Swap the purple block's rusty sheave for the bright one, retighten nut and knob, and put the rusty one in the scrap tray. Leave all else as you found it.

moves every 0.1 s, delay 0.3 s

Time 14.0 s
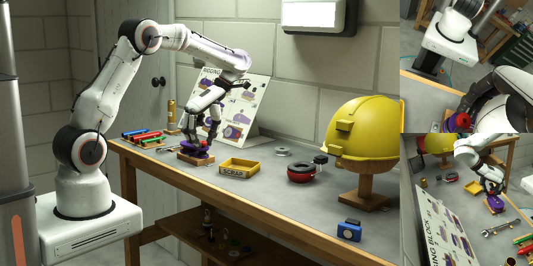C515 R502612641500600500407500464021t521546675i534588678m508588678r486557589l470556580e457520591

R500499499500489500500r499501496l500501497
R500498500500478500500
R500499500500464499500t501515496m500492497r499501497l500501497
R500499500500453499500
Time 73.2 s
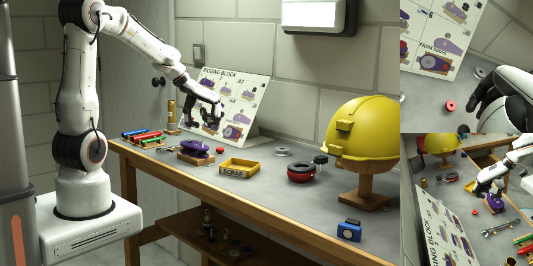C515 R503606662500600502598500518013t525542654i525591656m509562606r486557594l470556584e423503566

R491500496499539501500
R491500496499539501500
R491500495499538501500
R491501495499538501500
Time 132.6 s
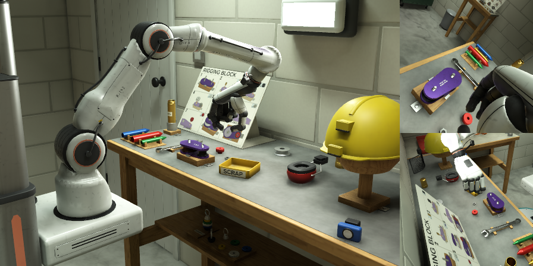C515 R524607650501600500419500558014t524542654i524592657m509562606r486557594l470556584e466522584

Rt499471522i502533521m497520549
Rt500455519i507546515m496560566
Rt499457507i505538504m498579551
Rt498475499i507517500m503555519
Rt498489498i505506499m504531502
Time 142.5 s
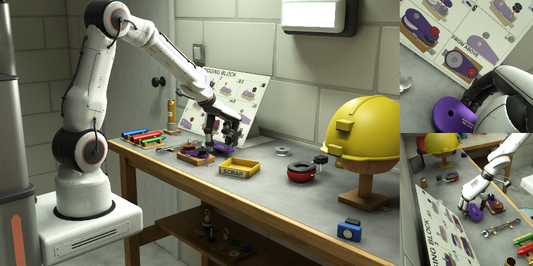C515 R519625669500600499579500561059t521525677i534606678m509604678r486561579l469560572e437508578

Rm500502500r500496506l501498507
Rr500497505l501499506
Ri499501500
R499494499r500500503
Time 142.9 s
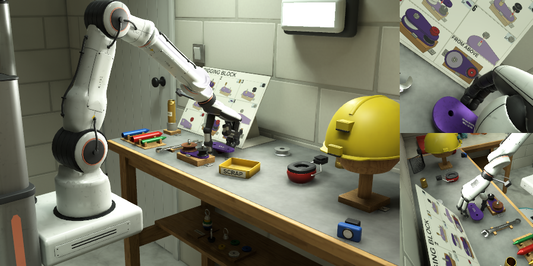C515 R519625669500600499579500561075t521518677i534614678m509614678r486558586l469557578e437508578

R499489499r500501502l500500501
R500485499
R500485499r500501502
R500490499
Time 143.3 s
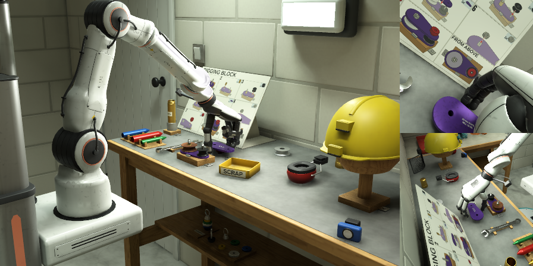C515 R519625669500600499579500561077t521517677i533615678m509615678r486555591l470556584e437508578

hold
hold
R500486499
R496474497
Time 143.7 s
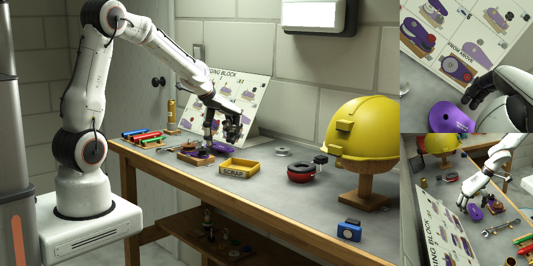C515 R519619669500600499579500561077t521517677i533615678m509615678r486556594l469556584e435507576

R480470490
R461478481
R449487475
R447496474500500500500
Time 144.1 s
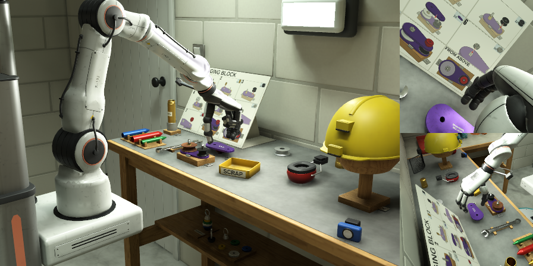C515 R518614669501600499580500561077t521517677i533615678m509615678r486557594l469556584e433506574

R455501478
R467501484
R483501492
hold
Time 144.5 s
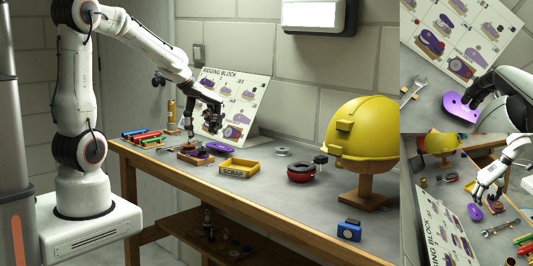C515 R499608660502600501580498560077t521517677i533615678m509615678r486557594l469556584e419503558

hold
hold
R500505499
R500511499
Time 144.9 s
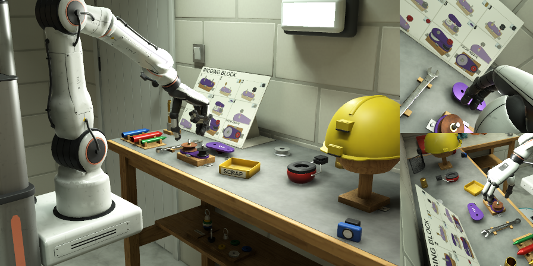C515 R490608655502600501580498560077t521517677i533615678m509615678r486557594l469556584e414503551

R500518499
R500521500
R500519499
R500514499
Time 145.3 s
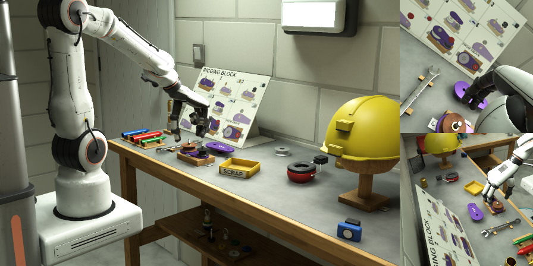C515 R490610655501600500580500561077t521517677i533615678m509615678r486557594l469556584e415503553

R500509499
R500506499
hold
hold
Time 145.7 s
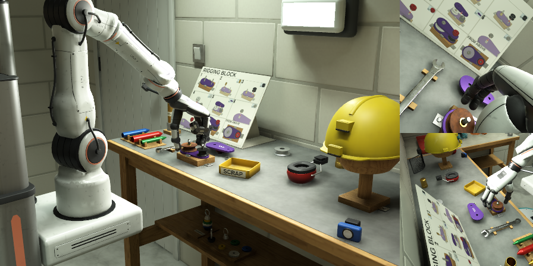C515 R490618656501600500580500561077t521517677i533615678m509615678r486557594l469556584e418503556

R500499499
Rt500506500i500495500m500495500
Rt500512500i500489500m500489500
Rt500512500i500488500m500488500
Rt500510500i500488500m500488500
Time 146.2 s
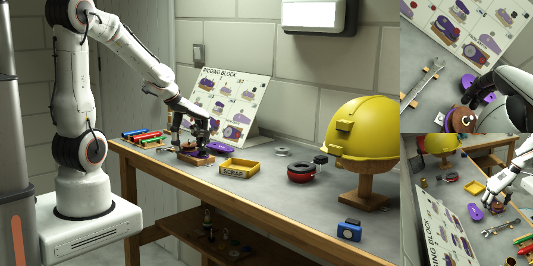C515 R490620656501600500580500561077t521517677i533615678m509615678r486557594l469556584e418503557

Rt500509500i500495500m500495500
Rt500497500i500499500m500501500
Rt501504499i500497499m500497499r500501499l501500499
Rt501511498i499493499m499493498r500500496l501501496
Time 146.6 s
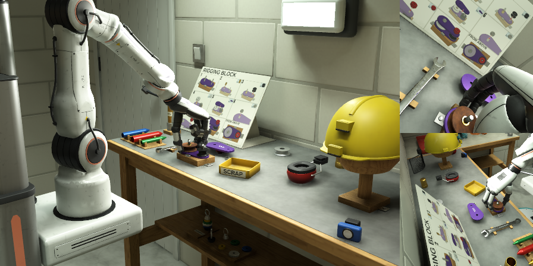C515 R490620656501600500580499561052t521529677i533602678m509603678r486557594l469556584e418503557

Rt502518496i499491498m499490497r500500496
Rr500500496l501501496
Rt502518496i499490498m500488497r500500496l501501497
Rr500500496l500501497
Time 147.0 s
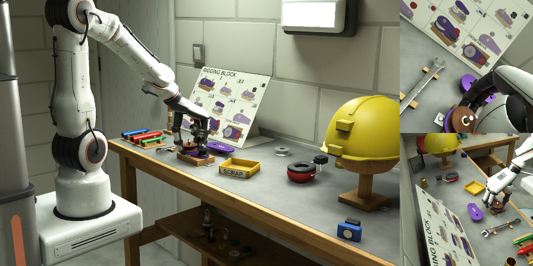C515 R490620656501600500579499561049t521531676i533600678m509602678r486557591l470556582e418503557

Rt501517497r500501496l500500497
Rr499501496l500501497
hold
R500499499r499501496l500501497
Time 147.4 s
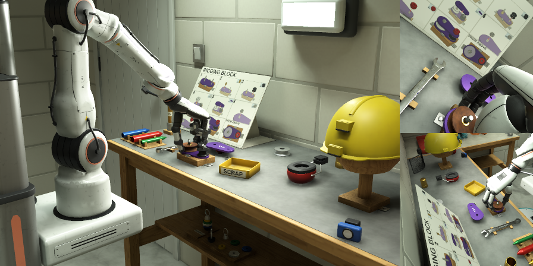C515 R490620656501600500579499561048t521532676i534599678m509602678r486557586l470558578e418503557

R500497499
R500492499
R500485499r500502499l500501499
R500479499
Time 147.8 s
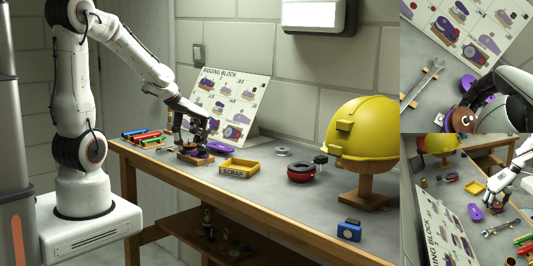C515 R490620656501600500579499561048t521531676i534599678m509602678r486558582l469559574e418503557

R500478499
R500479500m500493497r500502499
R500483500
R500490500
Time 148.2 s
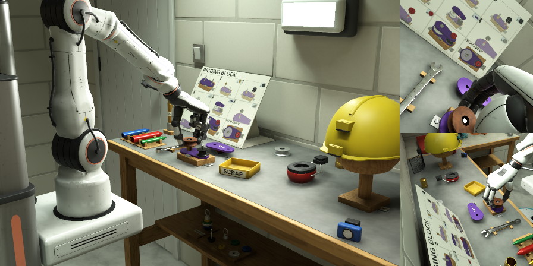C515 R490614655501600500580499561046t521532676i534599678m509599678r486560580l469560573e416503554

R500495499
R500498499
hold
hold
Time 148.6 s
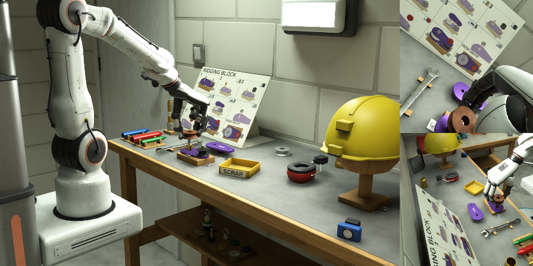C515 R490608656501600500580499561046t521532676i534599678m509599677r486561579l469560573e414503552

R507499492500502500500
R514499484500504500500
R522500474500507500500
R527500468500509500500
R530499465500510500500
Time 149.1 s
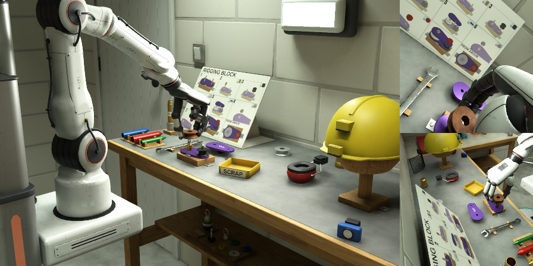C515 R490608655501600500580500560046t521532676i534599678m509599677r486561579l469560572e414503551

R531499464500510500500
R531499464499510499500
R530499464499510499500
R530499464499510499500
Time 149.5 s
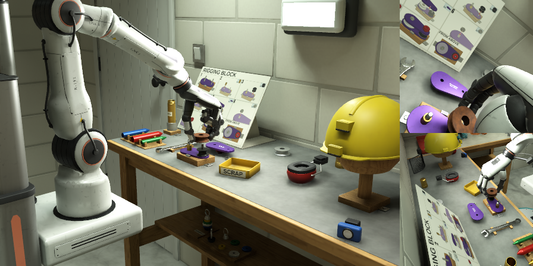C515 R502608642500600500587500549046t521532676i534599678m509599677r486561579l469560572e412503550

R531500464499510499500
R531500465499510499500
R530499465499510499500
R524499472499508499500
